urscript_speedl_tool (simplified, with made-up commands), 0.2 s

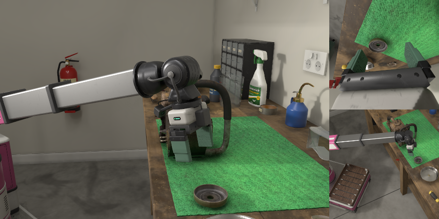R 71 283 648, 19 97 -13, 58 -1 81, 94. Camera 387, 0 28 96, 100 0 0

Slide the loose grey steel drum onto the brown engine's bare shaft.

speedl(in_tool([-0.008, -0.059, 0.116, 0.00, -0.29, -0.09]), a=5)
rq_move(0)
